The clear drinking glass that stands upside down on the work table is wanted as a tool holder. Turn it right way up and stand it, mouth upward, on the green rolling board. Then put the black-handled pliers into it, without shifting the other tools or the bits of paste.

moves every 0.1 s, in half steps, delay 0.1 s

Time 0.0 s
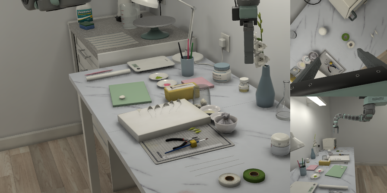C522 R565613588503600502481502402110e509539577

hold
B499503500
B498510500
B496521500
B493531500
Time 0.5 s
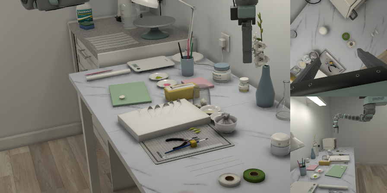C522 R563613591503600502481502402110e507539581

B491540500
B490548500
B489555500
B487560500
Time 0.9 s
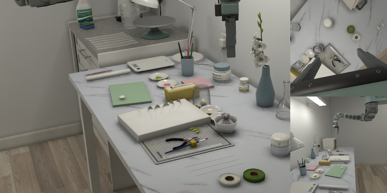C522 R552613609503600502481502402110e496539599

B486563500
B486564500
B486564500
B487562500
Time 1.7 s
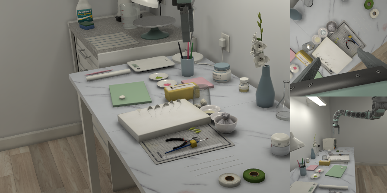C522 R523613656503600502481502402110e467539645

B494531500
B496521500
B498511500
hold
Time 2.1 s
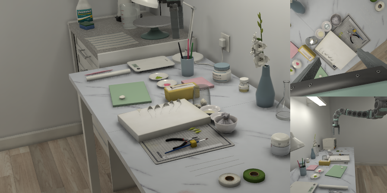C522 R518613665503600502481502402110e462539654

hold
hold
hold
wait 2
R503500500
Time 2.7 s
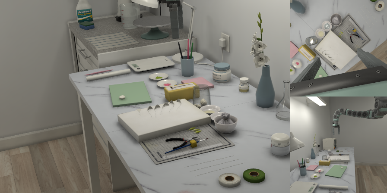C522 R518613664503600502481502402110e462539654

R505500504502500499500
R510502507503500498500
R514504509504500495500
R518502511505500494500
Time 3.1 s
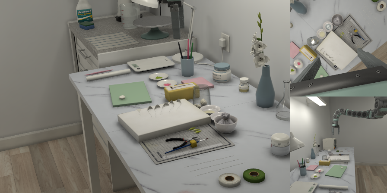C522 R520613666505600504481504402110e462540654

R521504511507502492500
R525506513507502492500
R527508515507502492500
R529510515508502491500
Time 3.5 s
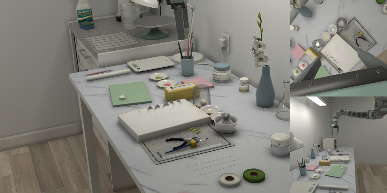C522 R525614668510599508481510402110e464542654

R528516514508504491500
R530522513508504491500
R530526510510506490500
R526530505510508490500
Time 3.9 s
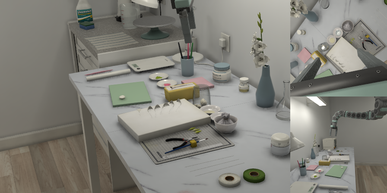C522 R531619671516598515478518404110e465546653

R522538503510508493500
R521546501507510492500
R520554500507512492500e502640542
R512562499506512495500e498658554
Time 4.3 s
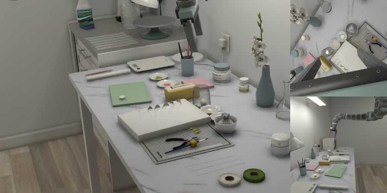C522 R536626672522596519475524406110e465556653

R506588491505518496500e494658555
R495614486503520498500e484640548
R498602504501516494500e481608545
R508586514498516491500e482592549
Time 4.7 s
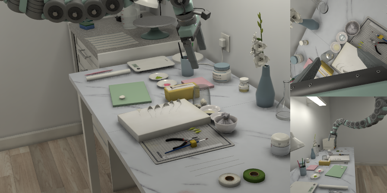C522 R538644672527594520465529411110e463582662

R501594524497514492500e476598558
R502588529494512489500
R500580530492510486500
R493574530489508486500
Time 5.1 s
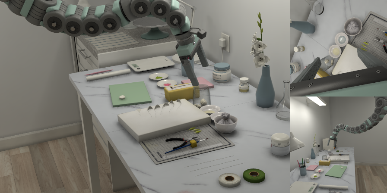C522 R538663677534593515459529413110e458601673

R492560529488506484500
R488554527485502484500
R489542521482500483500e447576530
R487532523482496483500e447568520
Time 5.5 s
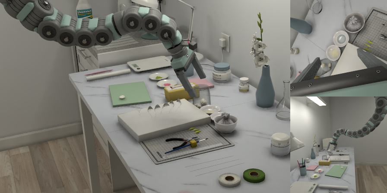C522 R535675683544590506460525412110e448615684

R489516526479492479500e442558519
R485512537481490479500e441548522
R490502533481488479500e447540516
R489494536483486481500e450534513
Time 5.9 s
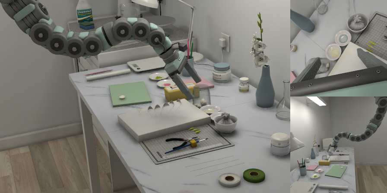C522 R533677689556583497470517406110e437625687

R490486540483486481500e454526510
R490482546485484481500e458522504
R490478550485482481500e461516502
R492478549487482483500e467512500
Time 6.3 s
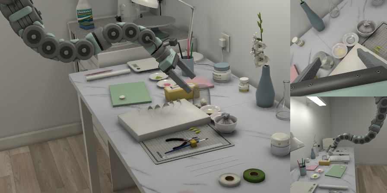C522 R531673698568573495483509402110e428630689

R489480548491482484500e470510497
R489476548492484486500e475506497
R490476546493484488500
R490482543494486489500
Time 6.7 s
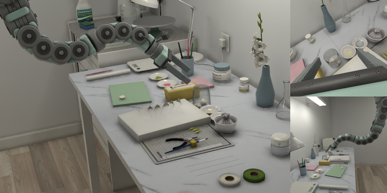C522 R528668709575566499496503400110e423631689

R490488533496488491500
R492490529495490494500
R495492519496494495500e495498496
R498494511
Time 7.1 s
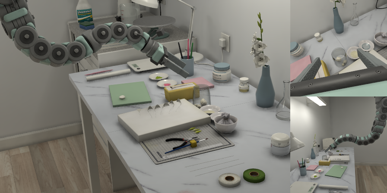C522 R526666715578562502503500400110e420632689

R499498506502498499500
R501498502
hold
hold
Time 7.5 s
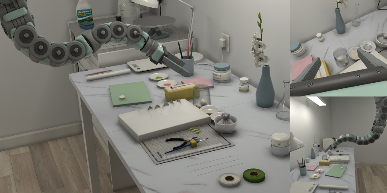C522 R526666715579562503504500400110e420632688

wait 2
R504510499500500500487
R507524500
R513544500
R517560499
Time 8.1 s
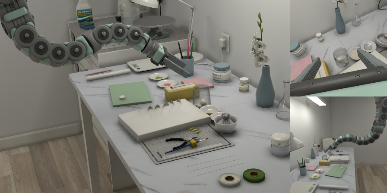C522 R528669715579562503504500400102e421633689

R524566502
R526570501
R530566503
R534562502
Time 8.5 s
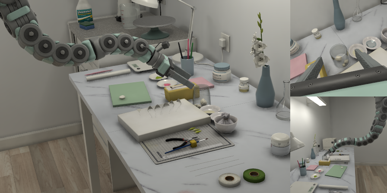C522 R533683715579562503504500400097e424636693

R542552503
R544544504
R538534504
R531524504
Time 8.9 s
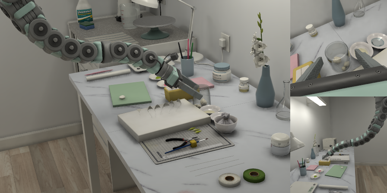C522 R542694716579561503504500400097e433634699

R520516503498500501500
R511510502
hold
hold
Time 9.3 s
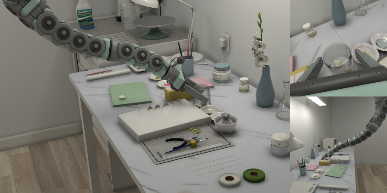C522 R546697716579562503504500400097e437632703

hold
R500500500500500500460
R500500500500500500460
R500500500500500500460
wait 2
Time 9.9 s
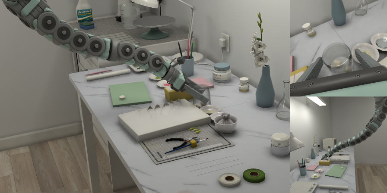C522 R546697716579562503504500400089e437632703

R500500500500500500460
R500500500500500500460
R500500500500500500460
R500500500500500500490
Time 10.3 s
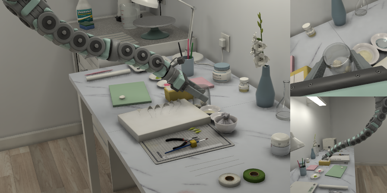C522 R546697716579562503504500400071e437632703

R500494500500500500490
R500484500500500500490
R503466500
R503450500
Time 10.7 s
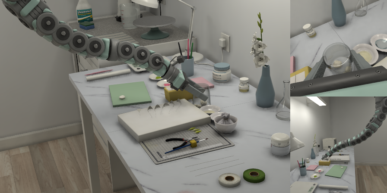C522 R546694716578562503504500400071e436632701

R494440505502502503500
R478442511504504509500
R463456524508506517500
R449474532509510526500
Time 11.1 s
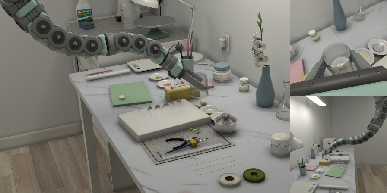C522 R542682718575567503501503400071e434629698

R436488539511514532500
R432492542514514532500
R430494541514514535500e505480529
R429496542514514535500
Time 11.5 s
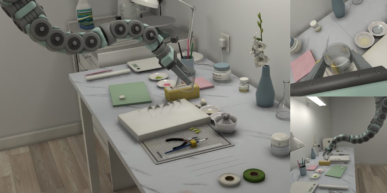C522 R527680727558581503490511401071e434626703

R428492545514514535500
R427494543513514537500
R429496542513516537500
R428496545515516536500
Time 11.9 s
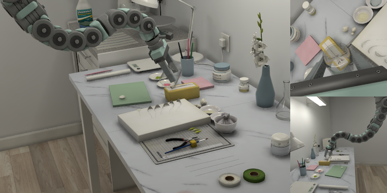C522 R512679736537593507476517404071e435621709

R430502543514514535500
R432510542514514535500
R433518544515514536500
R432524542515514536500
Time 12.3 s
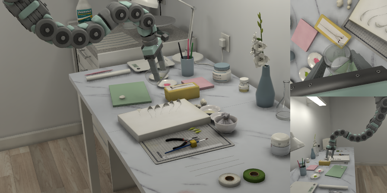C522 R497681744514598515461519410071e437619712

R434522543514514535500
R433524541514514535500
R433522541514514535500
R435520540514514535500
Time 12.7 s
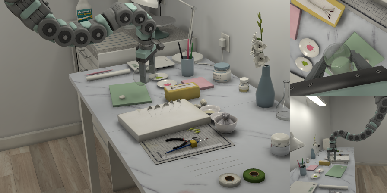C522 R483686753492597524448517416071e439619714

R434518543515514533500
R434520543515516533500
R436520541515516533500
R436518541515514533500
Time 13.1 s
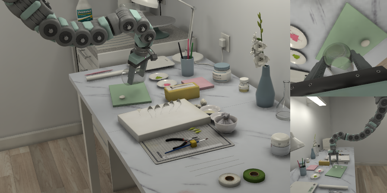C522 R469690762472589537435511424071e440621714

R436518539513514533500
R441518538514512532500
R455520530512510526500
R467522520509508518500
